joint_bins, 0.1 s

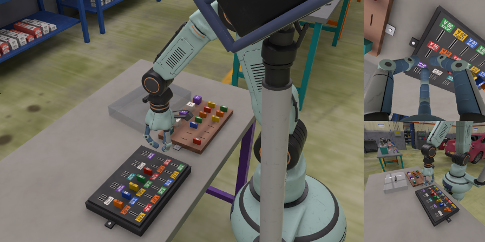R joints -4 8 128 -1 37 -86, 348 24 99, -1 0 -100, 0 100 0, 20, tips 0 -19 146, 15 10 145, -15 9 145. Torso joints 289. Base. Camera -170 766 904, 40 -68 -62, -86 -51 0

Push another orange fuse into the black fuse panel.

141 128 127 131 128 113 40 128 128 128 128 128 128 128 128 128 128 128 128 128
